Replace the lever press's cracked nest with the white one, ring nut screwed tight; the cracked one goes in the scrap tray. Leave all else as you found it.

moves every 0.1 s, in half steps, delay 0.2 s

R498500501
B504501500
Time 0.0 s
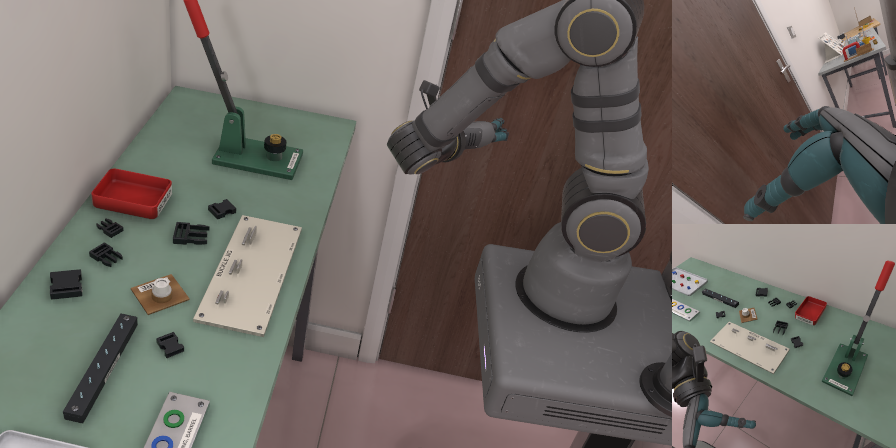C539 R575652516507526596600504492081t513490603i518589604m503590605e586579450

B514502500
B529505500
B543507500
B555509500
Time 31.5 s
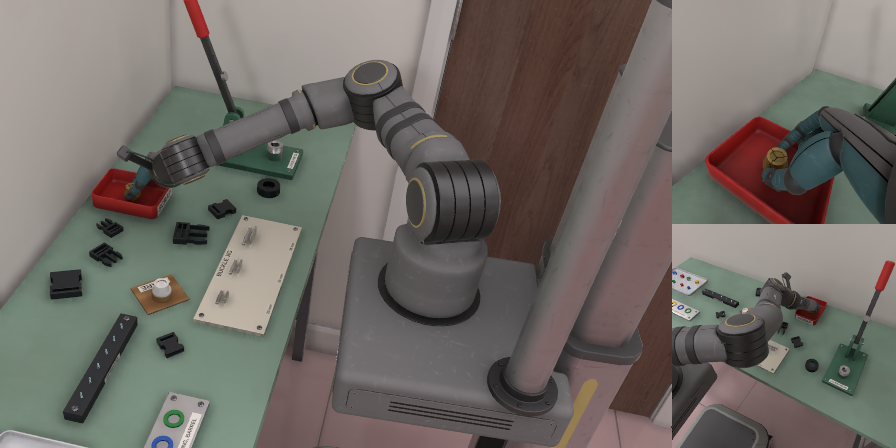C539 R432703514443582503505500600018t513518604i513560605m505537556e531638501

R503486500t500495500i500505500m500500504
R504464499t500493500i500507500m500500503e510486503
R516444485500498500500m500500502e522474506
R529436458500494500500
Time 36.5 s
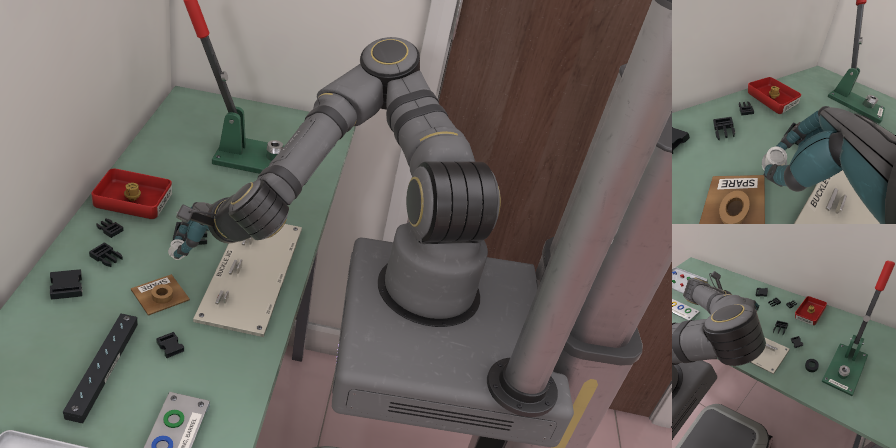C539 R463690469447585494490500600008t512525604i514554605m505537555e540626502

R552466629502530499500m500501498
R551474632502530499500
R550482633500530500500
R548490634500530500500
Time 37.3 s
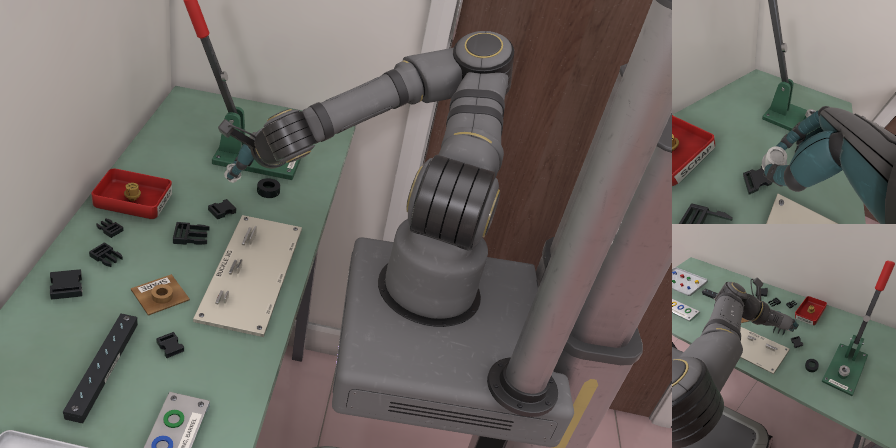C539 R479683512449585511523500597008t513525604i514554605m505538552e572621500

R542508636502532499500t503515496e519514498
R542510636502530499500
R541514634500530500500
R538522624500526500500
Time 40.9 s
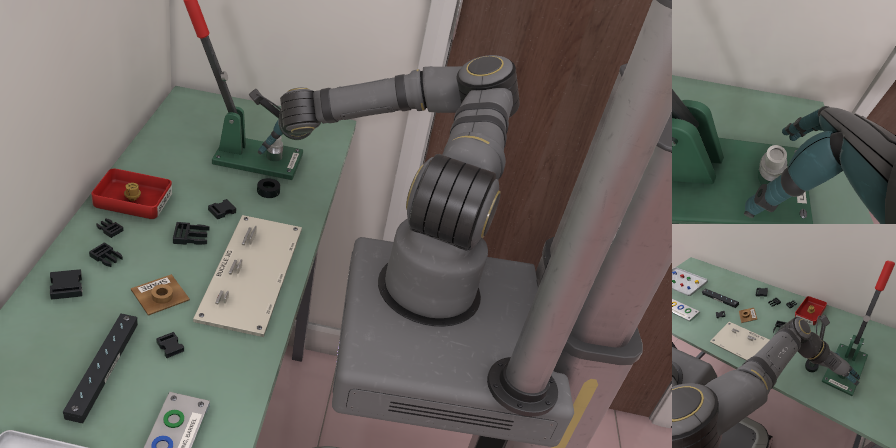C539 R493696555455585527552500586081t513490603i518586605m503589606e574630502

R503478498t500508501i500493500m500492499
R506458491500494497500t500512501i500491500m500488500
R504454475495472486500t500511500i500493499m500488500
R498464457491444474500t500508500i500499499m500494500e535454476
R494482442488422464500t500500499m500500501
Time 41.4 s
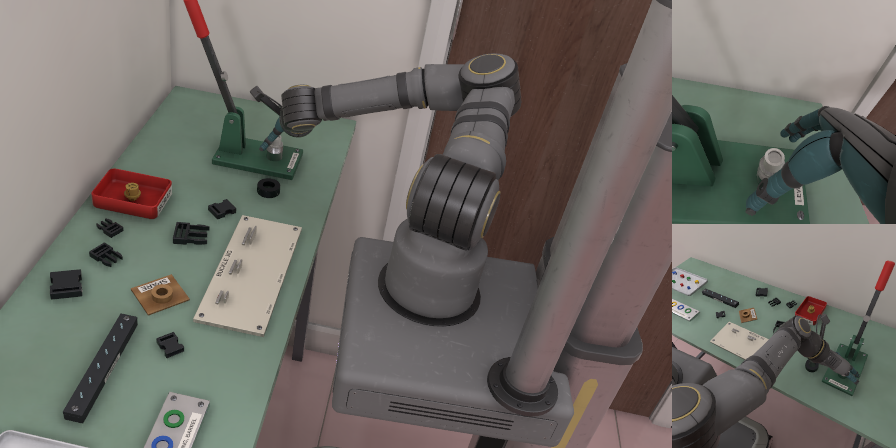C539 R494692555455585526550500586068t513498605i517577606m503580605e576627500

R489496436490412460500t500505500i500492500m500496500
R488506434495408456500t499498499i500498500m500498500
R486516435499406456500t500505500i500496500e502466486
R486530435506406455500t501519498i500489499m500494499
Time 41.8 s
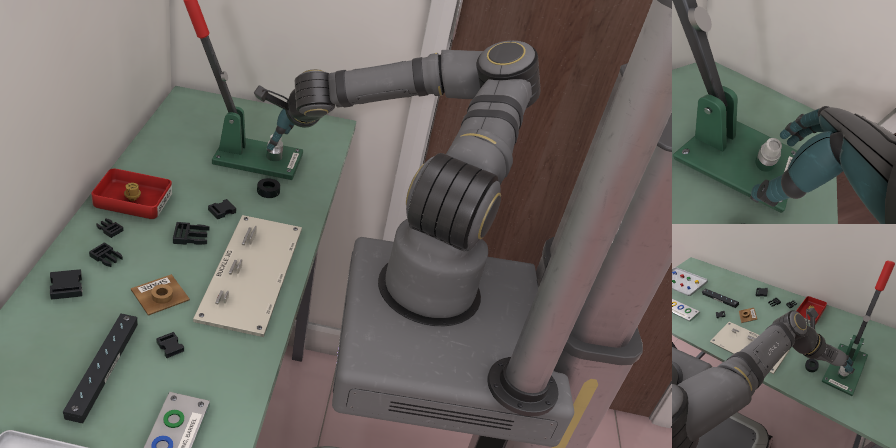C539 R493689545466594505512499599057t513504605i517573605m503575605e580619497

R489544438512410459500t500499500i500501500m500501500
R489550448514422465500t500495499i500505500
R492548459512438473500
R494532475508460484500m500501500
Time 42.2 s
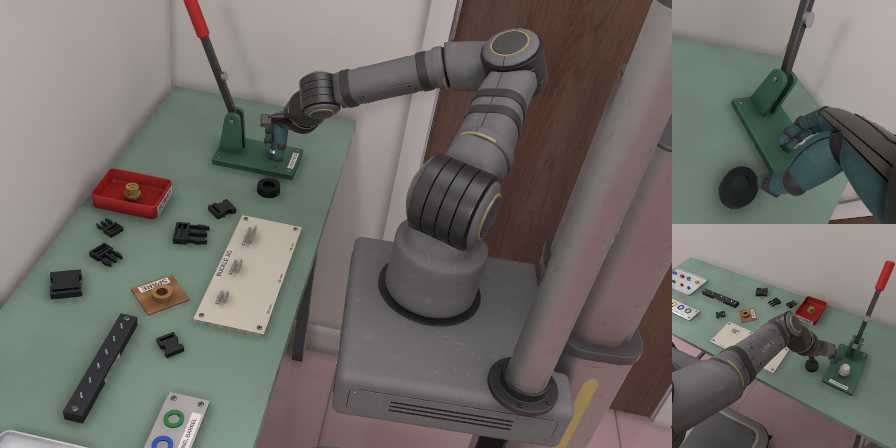C539 R492695535490599497462499592047t513511605i517569605m503572605e578616496

Rt500498500
hold
hold
hold
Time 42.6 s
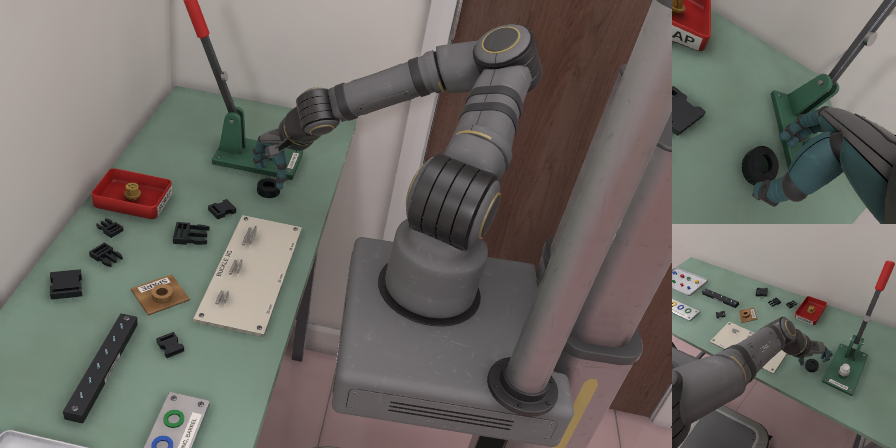C539 R492700531499600500442499581058t513504604i518574605m503575605e577616496

R497508500t500503500i500497500m500497500
R497518500t500508500i500495500m500498500
R497528500t500503500i500498500m500498500
R499532498t500507500i500495500m500497500
R499530498499500498500t501515498i500490499m500493499
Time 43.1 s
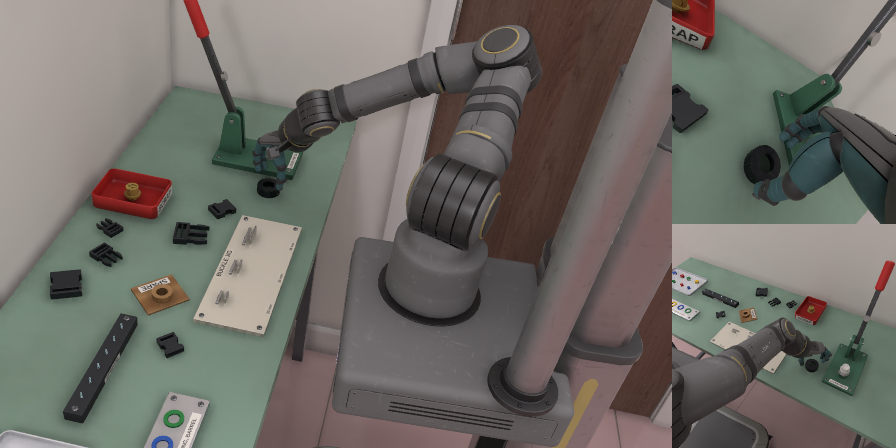C539 R492701530499600500441499581051t513508604i517571605m503573605e577617497

R499524498t500502500i500498500m500499500
R498516501t499495500i500503500m500500501
Rt499493500i500504500m500502500
Rt500496500
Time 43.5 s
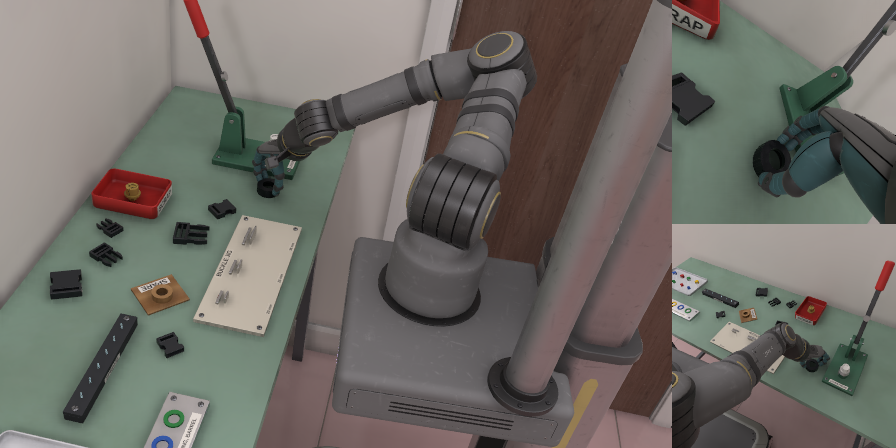C539 R492706530500600500441500581042t513514604i518567605m503569605e576620498

Rt500503500i500497500m500497500
Rt500506500i500495500m500495500
Ri500495500
R499500498t500505500i500495500m500495500
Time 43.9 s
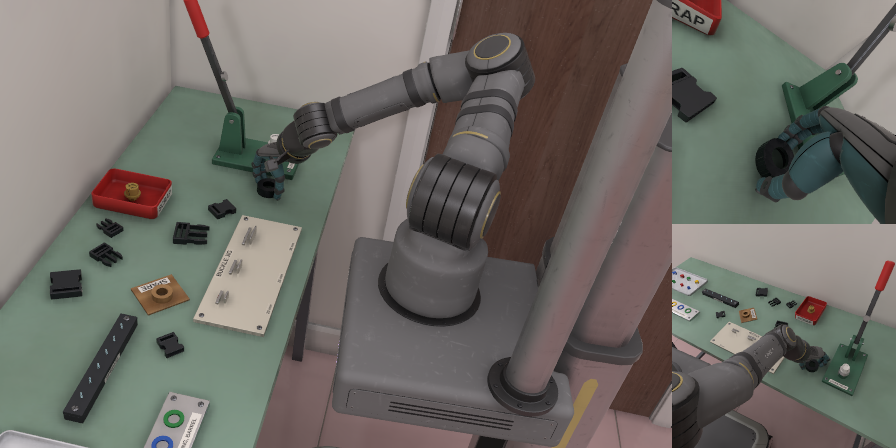C539 R492707531500600500441500581043t513512604i517567605m503567605e576620499

Rt501507500i500495500m500498500
Rt502524494i500485497m500493498
R499496498t504538486i499475493m500488496
R500476500500502500500t504536486i499476493e505490494
R498450504500504500500t503533488m501488497e508472487
R500424520500508500500t502527491i500480495m501490497e507458480
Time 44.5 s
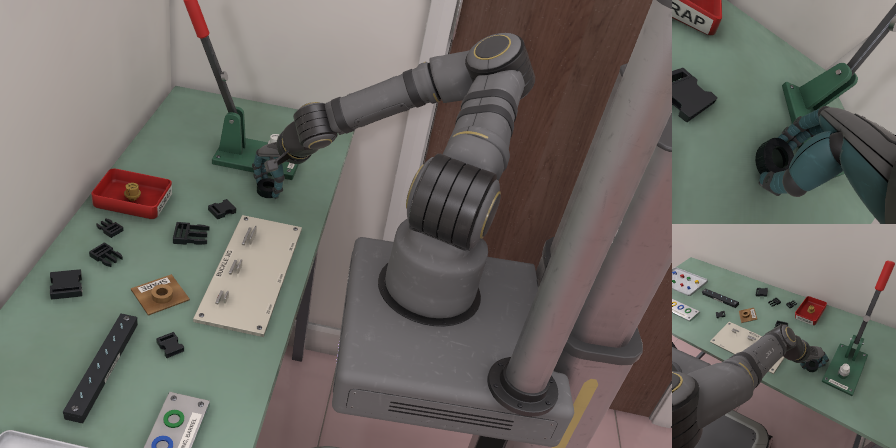C539 R492707530500600500441500581035t513517604i517565605m503564605e576620498

R500410540500510500500t501521495i500484497m501492499e502452479
R500410570502512499500t501516497i500488498m500494499e495460484
R501422592500514500500t501511498i500491499m500496500e488478494
R501454604500514500500t501509498i500493499m500497499e479502508
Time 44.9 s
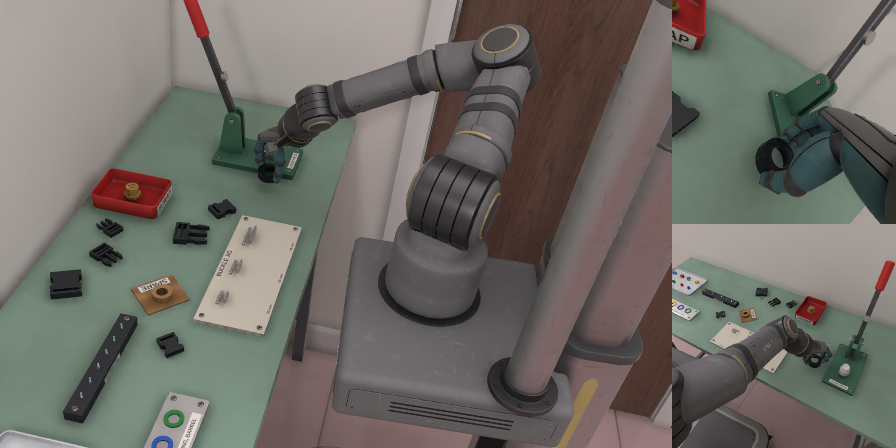C539 R492695534500600500445500584036t512516604i518565605m504564605e576613495

R499484606500514500500t501507499i500495499m500498499e474522519
R501514584i499494499
R499528558502506499500t501512498i499491499m500496499
R500532530t501519496i499488498m500494499
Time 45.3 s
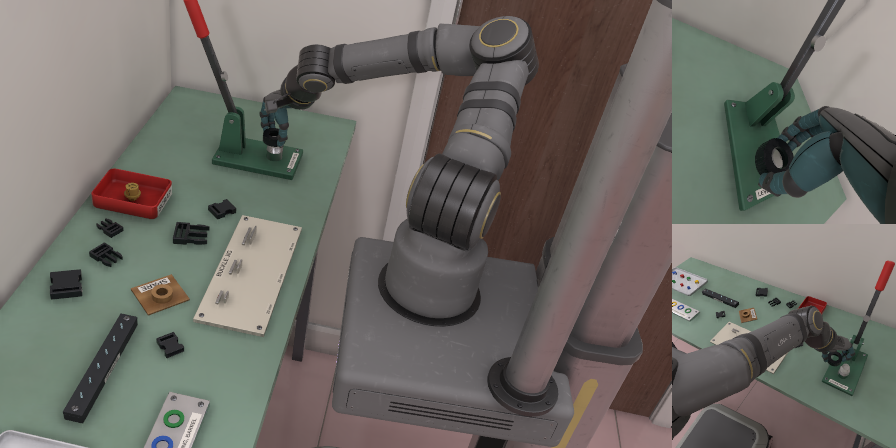C539 R492688550500600499451501587037t513514604i518565605m503564605e573615497

R500526513t502523494i500485497m500493498
hold
R500506500501502502500t502521495i500486497
Rt501519496m501494499
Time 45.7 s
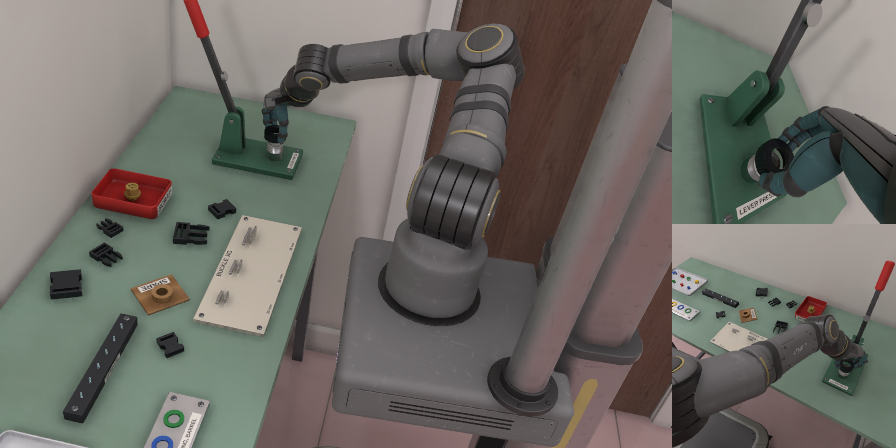C539 R492693556501600500453500588036t513515604i518564605m503563605e571618499

Rt501518496i499488498
R499500498500500500500t501516497i499489498m501495499
Rt501515497i499490498
Rt501513498i499491499m500496499
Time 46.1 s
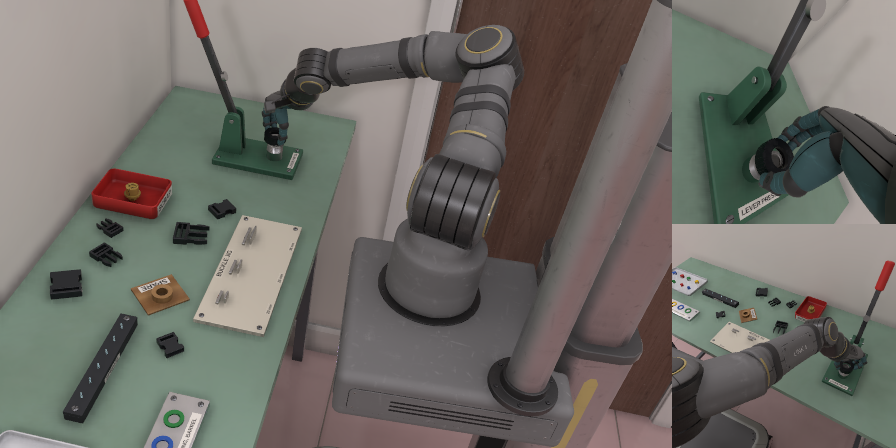C539 R492693556500600500454500589036t512515604i518564605m504564605e571618499

hold
hold
R497500500
Rt501513498
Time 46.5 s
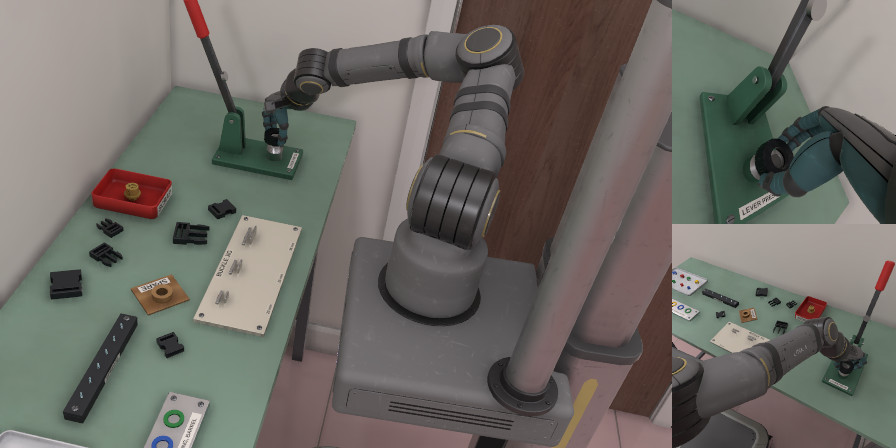C539 R492693556500600500454500589037t512515605i517564606m503564605e571618499

hold
Rt501512498i500492498m500497499
R499498498
hold
R498500501t502515497i500490498m500496499
R498504504t502518496i500488498m500495499
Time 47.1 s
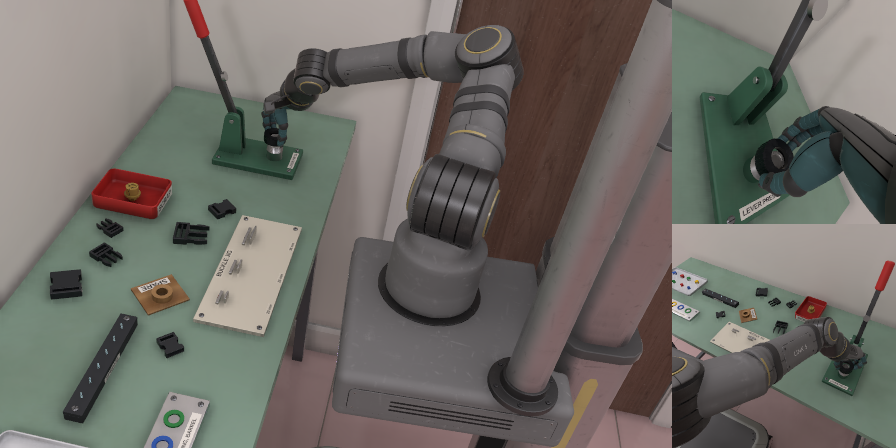C539 R492693556500600500454500589037t512515605i518564605m503564605e571618499

R498506504t502519496m500494499
R497504500i499487498
R496502495
R498502491t502518496
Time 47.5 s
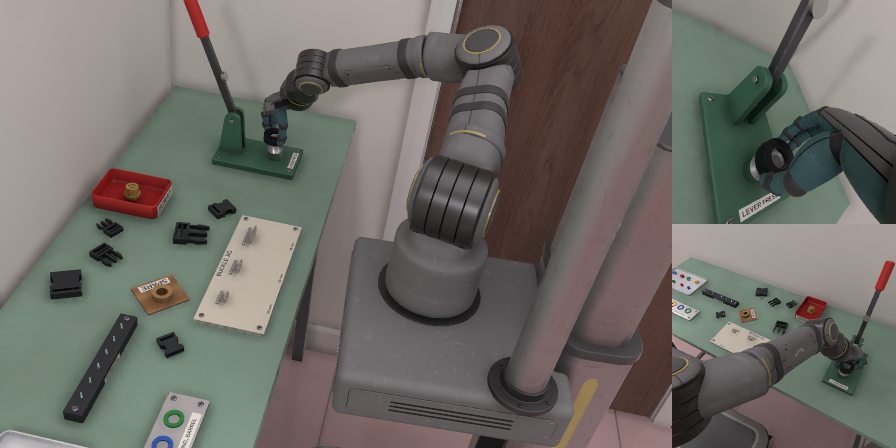C539 R492694556500600500454500589036t513515604i518564605m503564605e571618499

R501502492t502517497i499488498
R505502494t502516497i500489498m501495499
R508502497t502515497
R508504501
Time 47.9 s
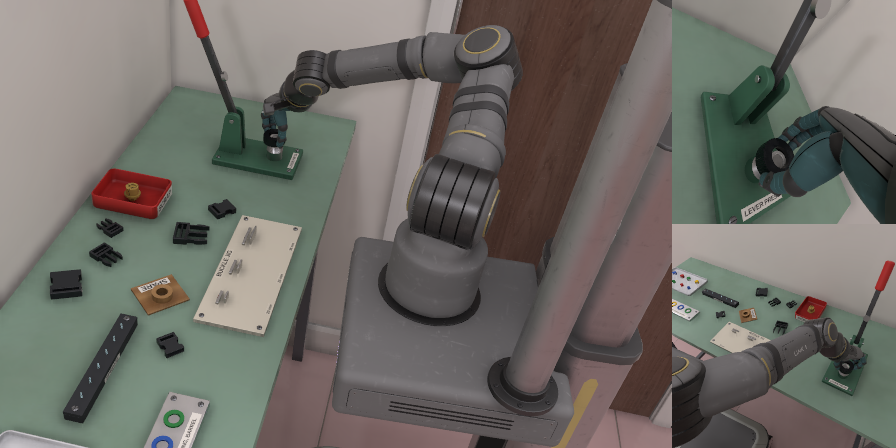C539 R492694555500600500454500589036t512516604i517565605m503564605e571618499

R506504505t502514497
R502504509
R494502509t501515497
R490500507
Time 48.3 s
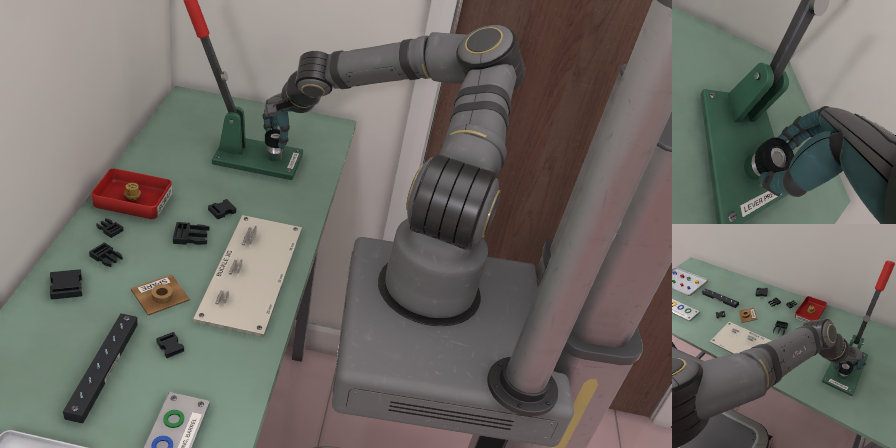C539 R493695556500600500453500589036t513515604i518564605m504564605e572618499

R491502502
R496502495
R498504494
R498506494
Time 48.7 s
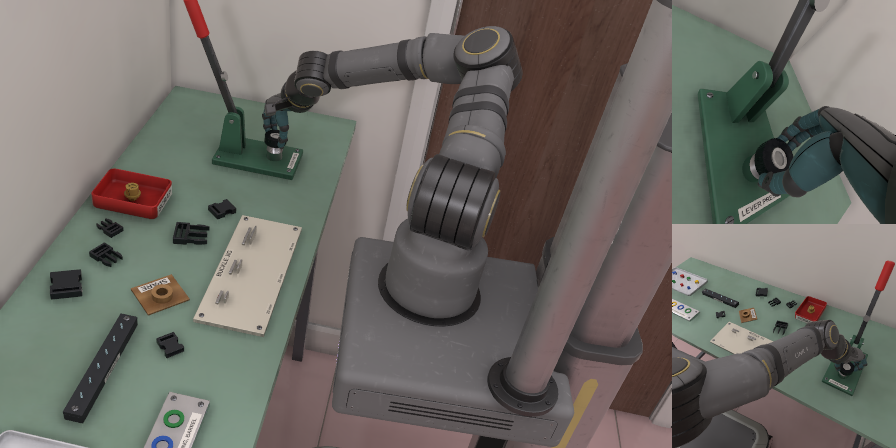C539 R492695557500600500454500589036t513514604i518564605m504563605e571619500

hold
R499504498
hold
R499500498
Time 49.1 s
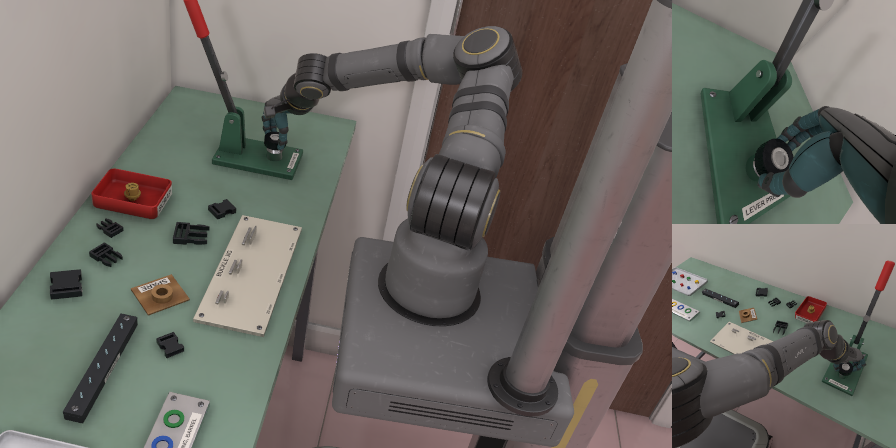C539 R492696556500600500454500589037t512514604i518563605m504563605e571619500

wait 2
R499498498500512500500e497504502
R498498497500524500500
R498498497500538500500
R499498498500550500500
R499500498500568500500
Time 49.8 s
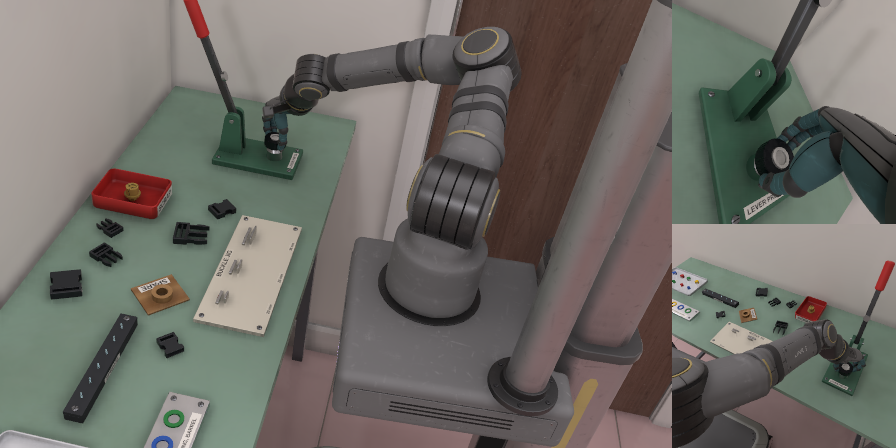C539 R492696556500600500458500591036t512514604i518564605m504563605e570619500

R499500498500584500500t503512498i499492499m500496499e440504510
R499500498502584499500t501504500i500497500m500499500
R499500498502572499500t500499500i500501500m500501500
Rt500499500i500501500m500501500
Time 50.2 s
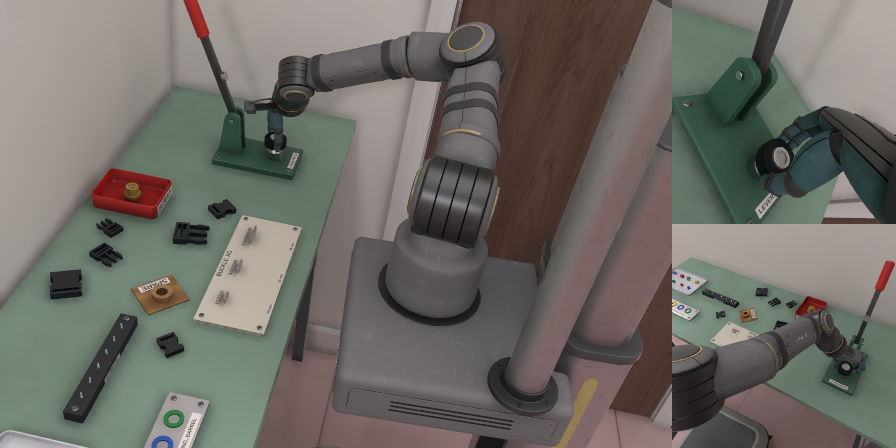C539 R492696556500600500496500600037t511515604i518564605m504564605e561619501

R499500498500516500500t500498500i500502500m500502500
R499500498500484500500t500498500i500502500m500502500e517500500
R499498498500458500500t501494500i500505500m500505500
R500498500500442500500t501493500i500506500m500506500
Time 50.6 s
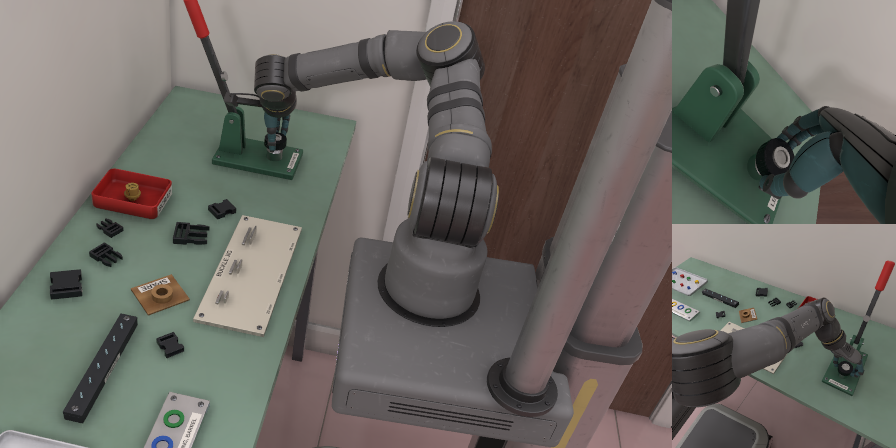C539 R492696556500600500519500598041t511513604i518567606m504566606e558619502

R500498503500438500500t501495500i499505500
R498498514500454500500i499502500
R491496524t501499500e511512502
R476498528
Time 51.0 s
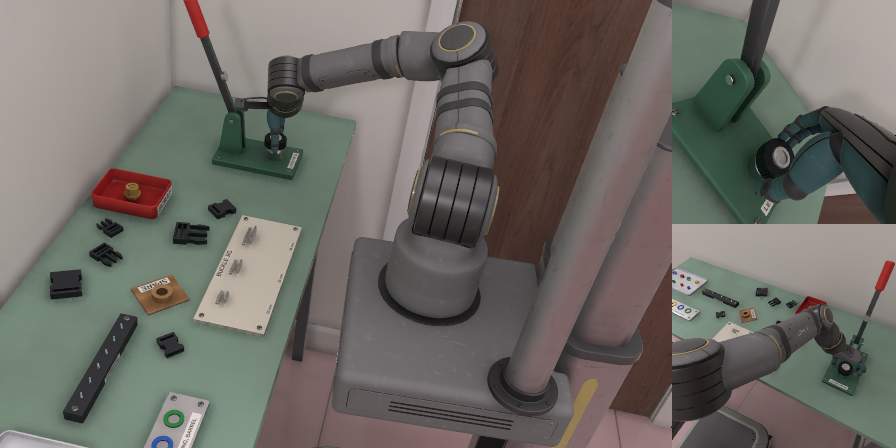C539 R492696556500600500490500599053t512507604i518572606m504572606e564618501

R459498526
R459500536
R472500549t502506501
R500502557t500508501
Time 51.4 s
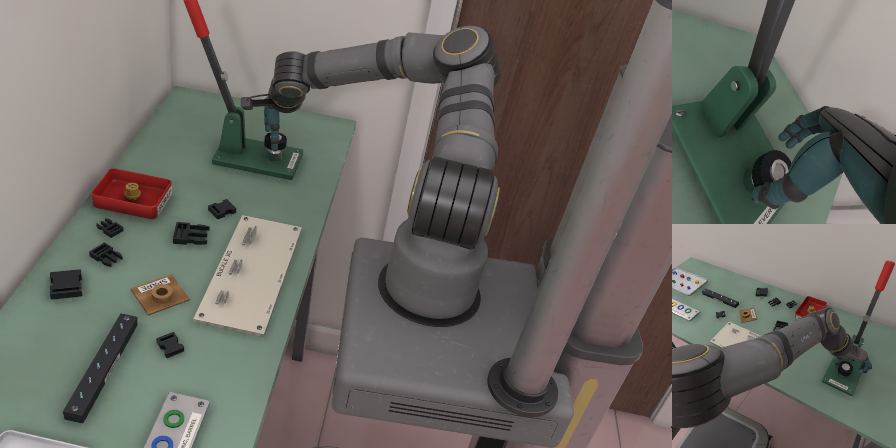C539 R488696559500600500483500598060t512500604i518573606m504572606e561621502

R528500554t498510501
R551502532t495510500e533502498
R565502506t491508500e552494493
R558504474t486502500
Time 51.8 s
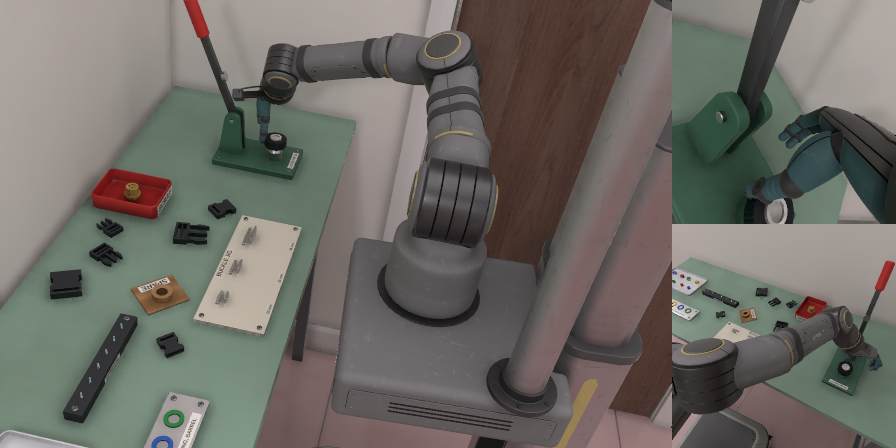C539 R486696566500600499483500599057t521503605i518573606m504572606e558624503

R536504448t486493500
R500504437t490488500
R470504443t496484500
R448502467t502485500
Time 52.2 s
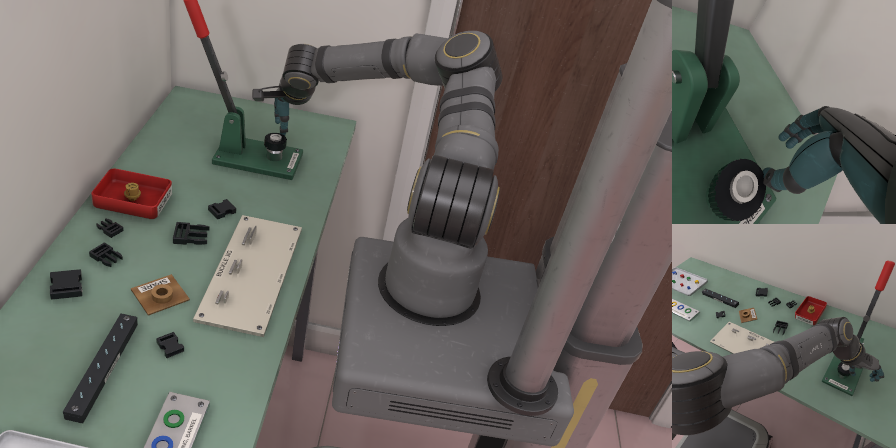C539 R496696565500600500483500599041t508519604i518573606m504573606e566621501

R438502494t507489500
R446500525t510496501
R466500548t512501501e462532513
R499500558t509506501
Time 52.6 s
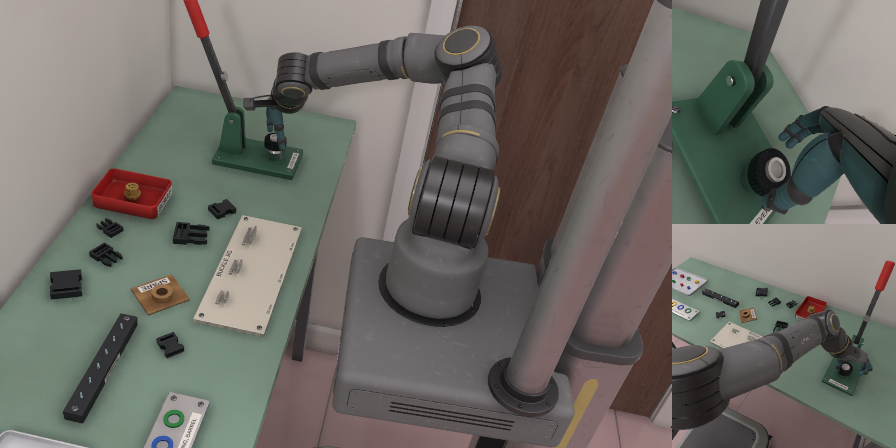C539 R489696559500600500483500598062t504498603i518573606m504573606e561621502

R528502554t504508500
R551502532t498509500
R562502506t495508500
R559502476t489505501
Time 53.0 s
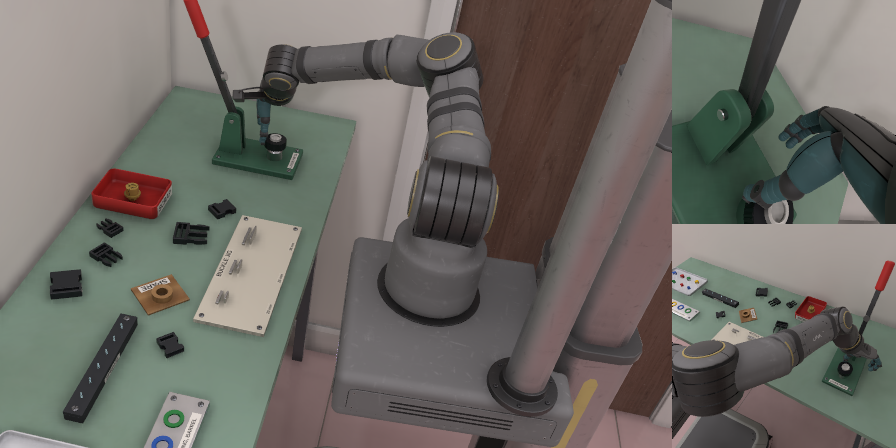C539 R487696567500600500483500599059t525501604i518573606m504573606e559624503

R543504450t485496502
R508506437t485486502e526484491
R473506438t484477502e498490497
R444508459t491472501e472508506
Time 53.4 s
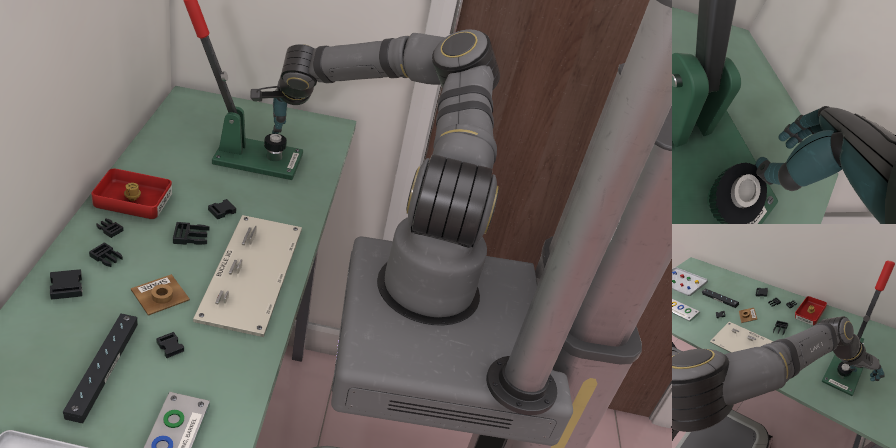C539 R496696565500600500484500599033t518527602i518573606m504573606e566620501

R432506489t501475500
R446504525t506486499
R468500547t509496501
R499500556t508502501
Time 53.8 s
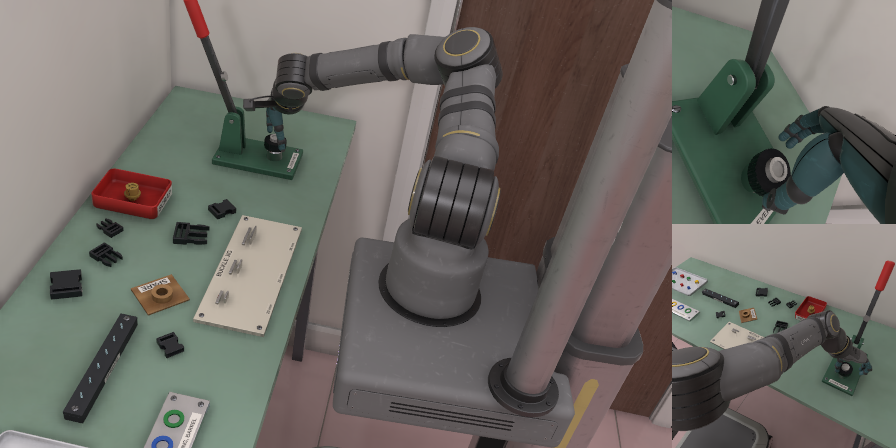C539 R489697560500600500483500598063t503497602i518573606m504573606e561622502

R527500552t505508502
R552502533t499512501
R564502509t494513501e550492493
R562502479t487512501e556482488
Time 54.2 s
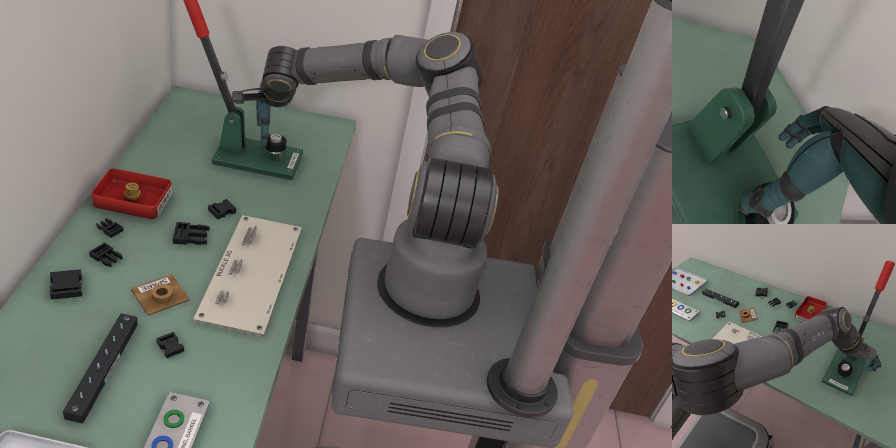C539 R487697567500600499483500599067t523493603i518573606m504573606e559624503

R546504458t477510501e550480487
R520504447t471502502
R497504450t467493503
R478506471t464487503
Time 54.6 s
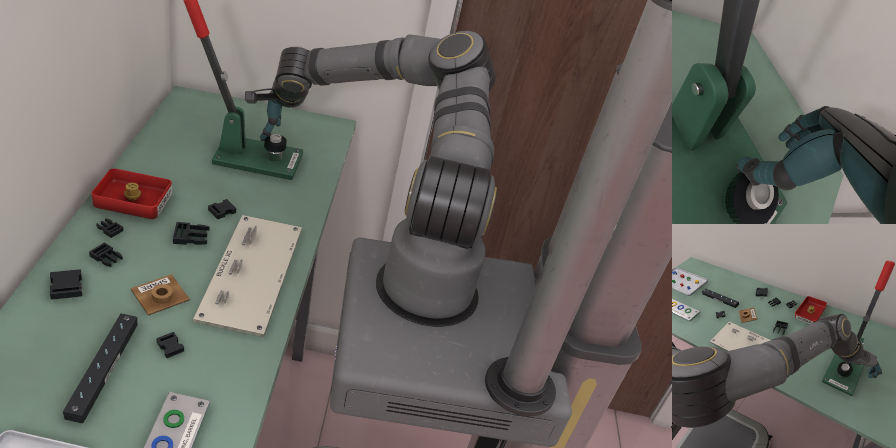C539 R492697564499600500484500599041t539519600i518573606m504573606e564621502

R459508496t467494500
R451504502t477502497
R460502490t486506497
R501500482t495508499e510496497
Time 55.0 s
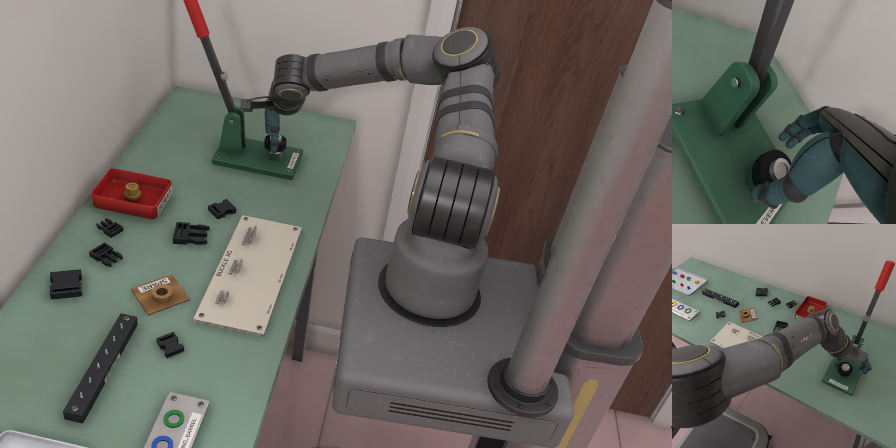C539 R489697559500600500484500599060t505500603i518573606m504573606e560622502

R542500479t500508500
R551498482t503507501
R536500488t505505501
Rt513499502
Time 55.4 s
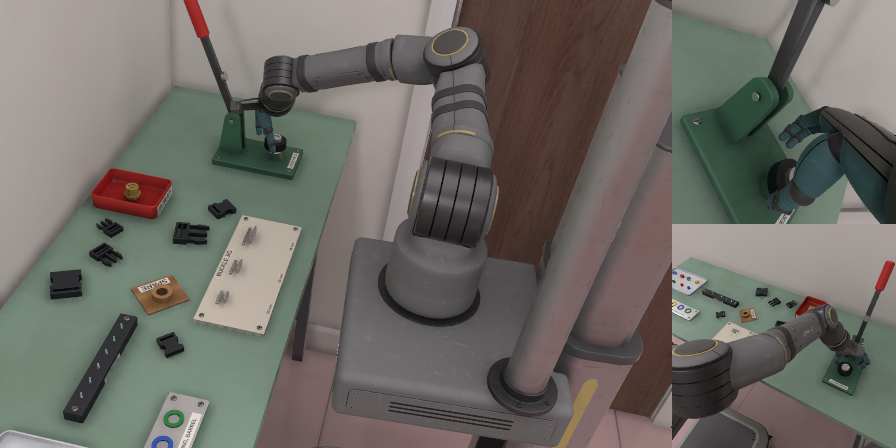C539 R489697556500600500483500599053t497507602i518573606m504573606e564620501

Rt513497502
hold
hold
R498496514
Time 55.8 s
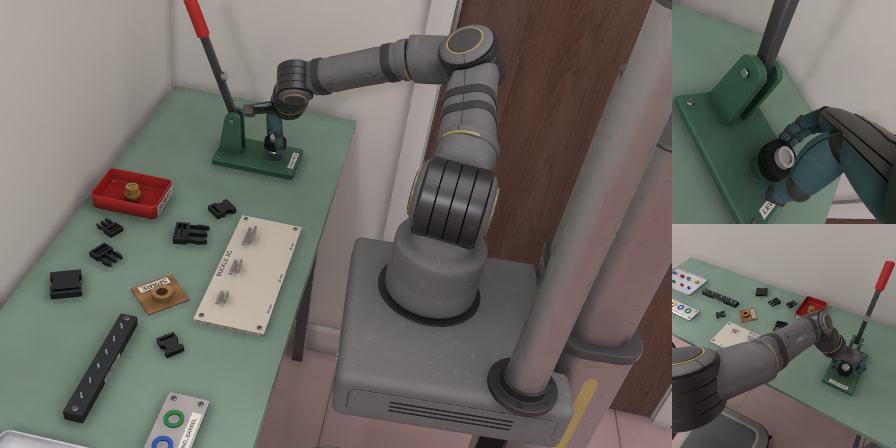C539 R492697555500600500483500599053t510507604i518573606m504573606e565619501

R494494529t501500500
R480496533
R463498528
R461498534
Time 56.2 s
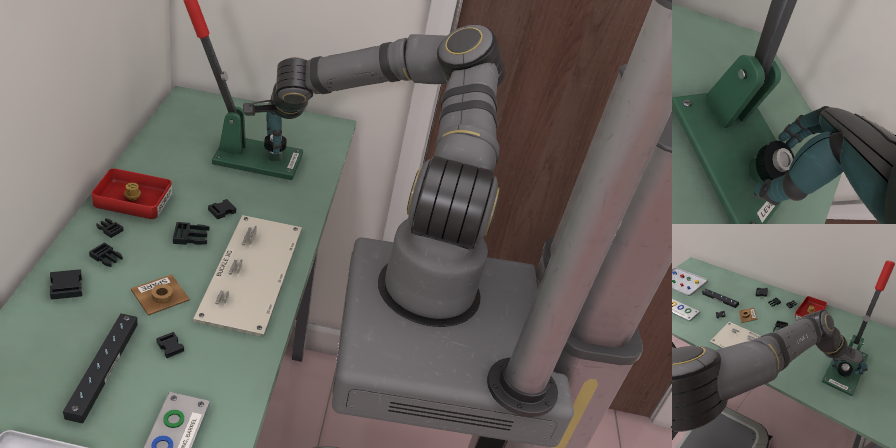C539 R492697558500600500483500599055t512505604i518573606m504573606e564620501

R472498549t502507501e468528511
R501500554t500509501
R528500551t498510501
R550500530t494510500
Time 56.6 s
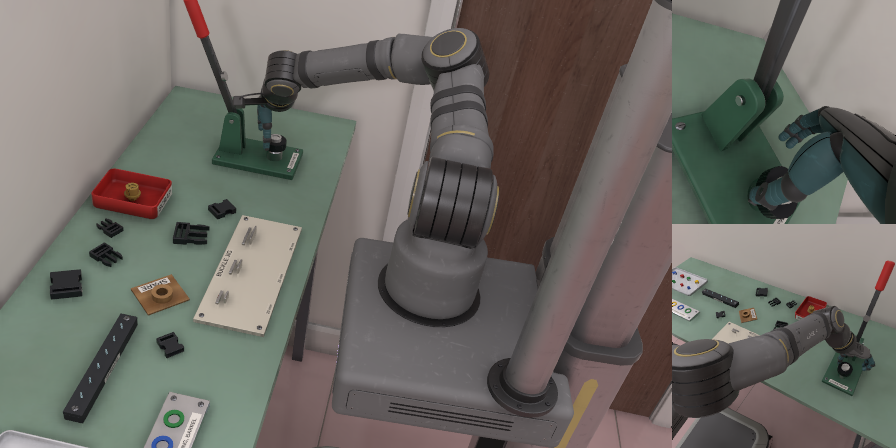C539 R486697563500600499483501599060t517500604i518573606m504573606e558624503

R562502506t491507500
R555504476t486502500
R536504451t486492500
R501504442t488486500e521484492
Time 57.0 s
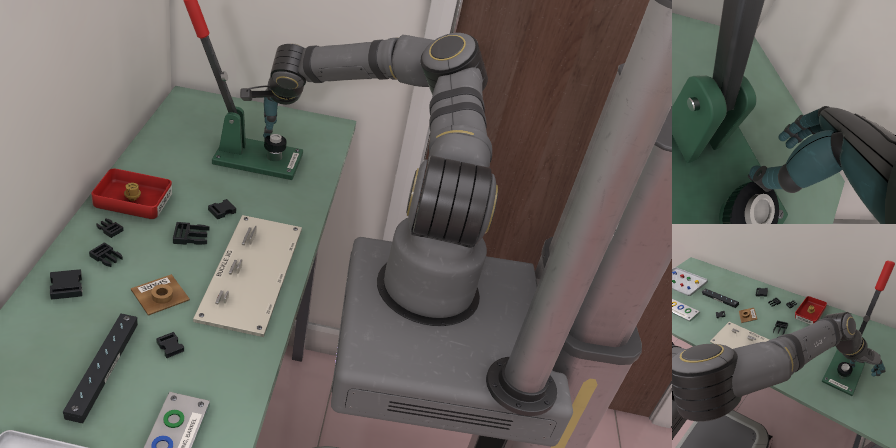C539 R492697568500600500484500599040t521520604i518573606m504573606e563623502

R472504446t494482500
R449502468t500482500
R439500488t506488500
R440500493t510494501
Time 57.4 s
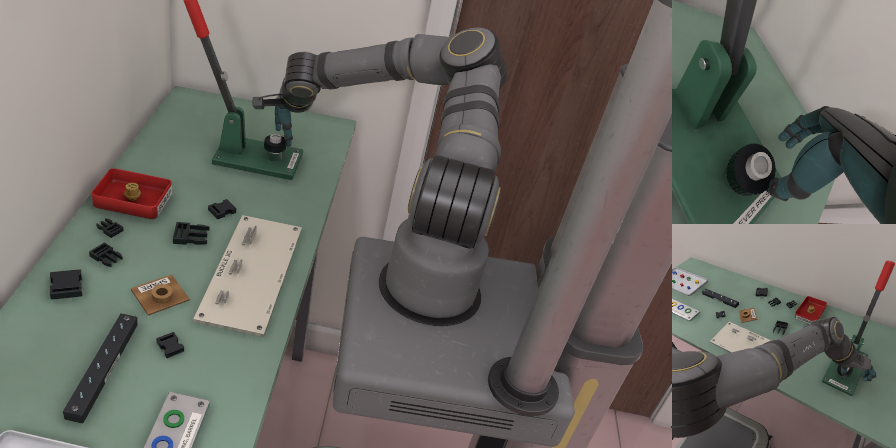C539 R494697560500600500483500599052t500508603i518572606m504573606e565621502

R452500486t512500501
R498500477t510504501e506496498
R540500473t505506501
R552498479t501506501
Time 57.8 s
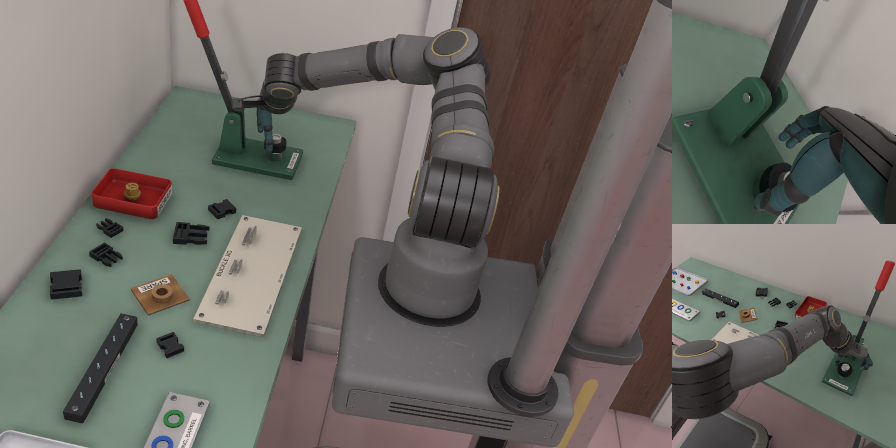C539 R485697558500600500483500599061t510499604i518573606m504573606e559622502

hold
R512500496
hold
hold
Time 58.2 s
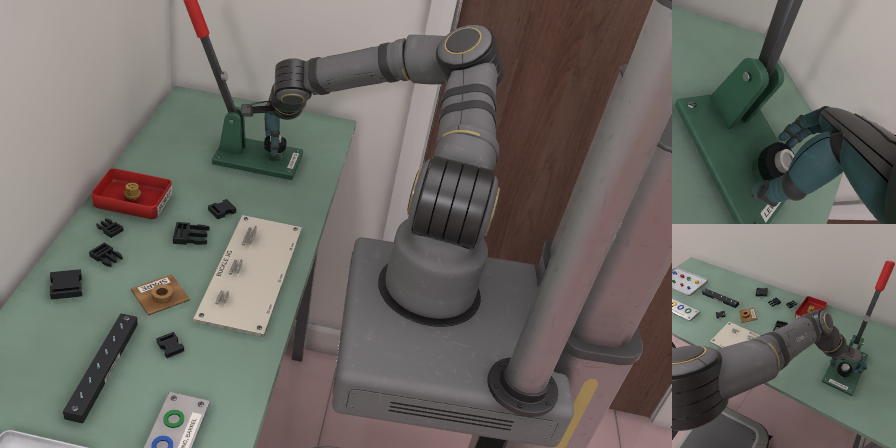C539 R491697555500600500483500599056t513504605i518573606m504573606e565619501

Rt500501500
R498500501
R498500514
R495500526
R478500531
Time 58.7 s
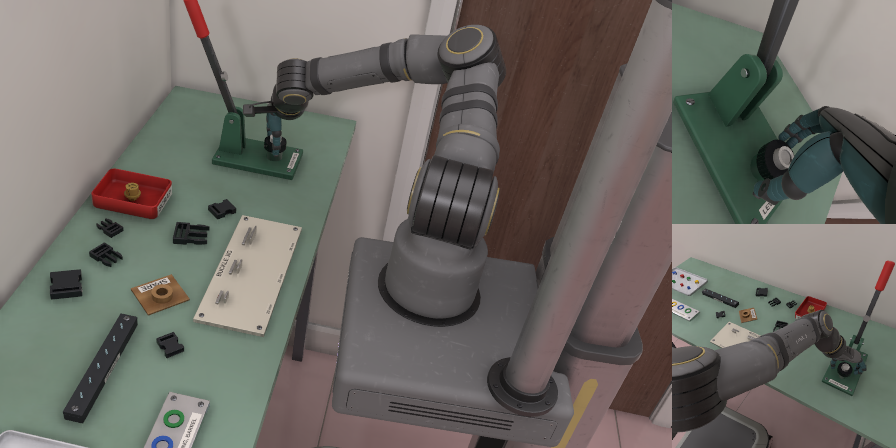C539 R492697556500600500483500599054t513506605i518573606m504573606e565619501

R463498528
R461498534
R468500547t501507501
R470500547t500509501e466532511
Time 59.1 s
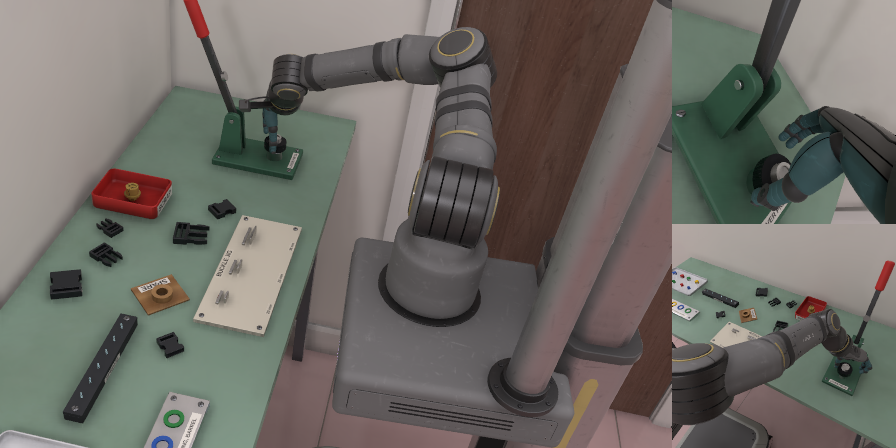C539 R488697560500600500483500599061t513499604i518573606m504573606e560622502

R468500531t498511501e468524507
R479500486t496510500e491504502
R498500441t498502500e518480494
R537498430t499498500
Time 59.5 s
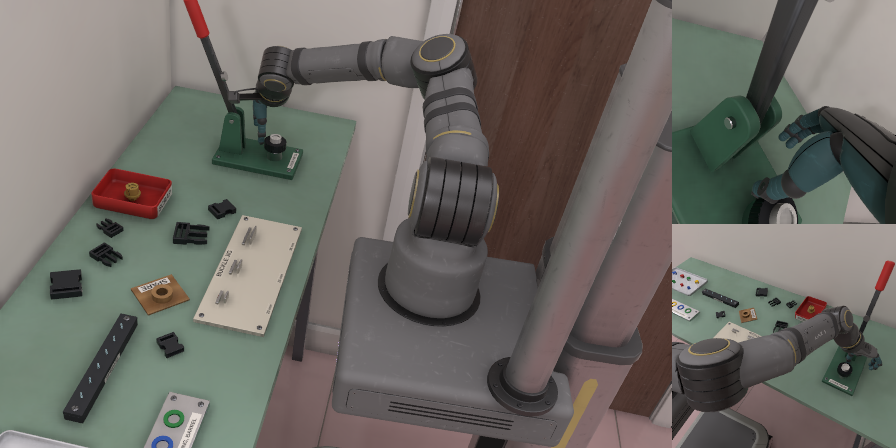C539 R483698565500600499483501599052t513508605i518573606m504573606e555625504

R567500442500496500500
R563500470500482500500
R539500486500460500500
R514500495497430500500e554502489
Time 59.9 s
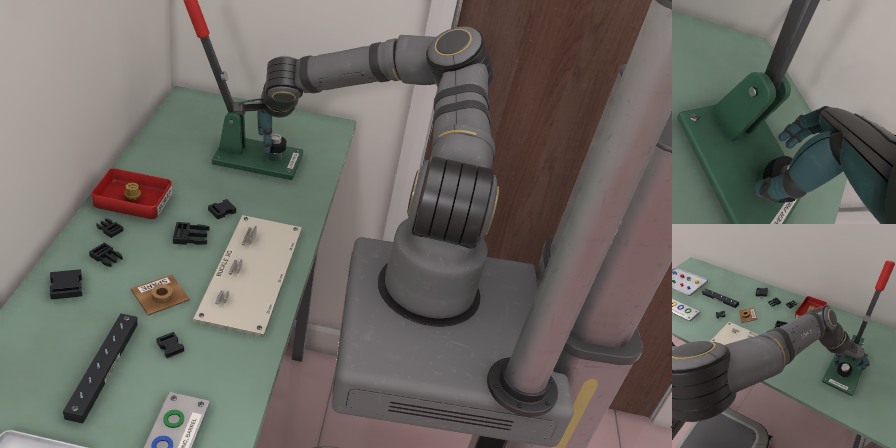C539 R491698556500600500481500598053t512507605i518572606m504573606e564620501

R503500498497406500500e557518492
R500500500500392500500
R500498503501390502500t500499500m500499500e552570503
R497498502501388502500t501502500i500498500m500498500
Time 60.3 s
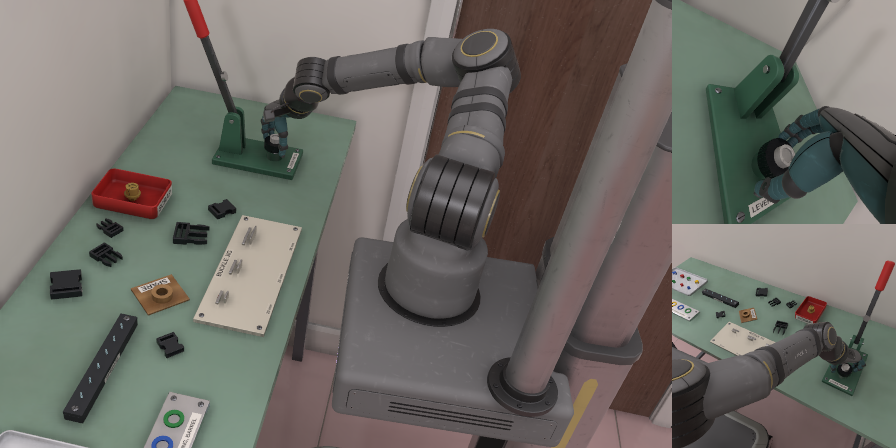C539 R493698555501600499440502580053t512507605i518572606m504573606e573621500

R497498502501384502500t500498500i500500499m500499500
R498498501501380502500t500502500i500497500m500497500
R499498498500378503500i500498500m500498500
R498500497500392503500t501515499i500490500m500494499
